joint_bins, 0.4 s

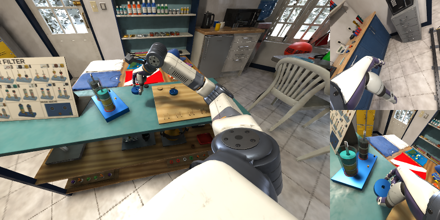R joints 57 58 -34 109 63 -85 50, 575 -288 119, 4 28 -96, 99 -14 0, 35, tips 15 12 124, 15 78 125, 6 44 63, -10 41 57, -22 41 52. L joints 83 135 -59 105 67 -98 61, 101 731 205, -1 0 -100, 12 -99 0, 96, tips 15 12 123, 21 -106 124, 4 -106 125, -13 -107 122, -28 -104 102. Torso joints 531. Base. Head -43 44. Camera 110 -56 446, 53 -49 -70, -68 -73 0

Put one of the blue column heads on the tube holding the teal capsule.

181 86 112 104 120 94 139 52 128 128 128 128 128 128 128 128 128 128 129 127 128 128 128 128 128 128 128 128 128 128 255 128 128 128 128 128 128 128 128 128 128 128 128 128 128 128 128 128 128 128 128 128
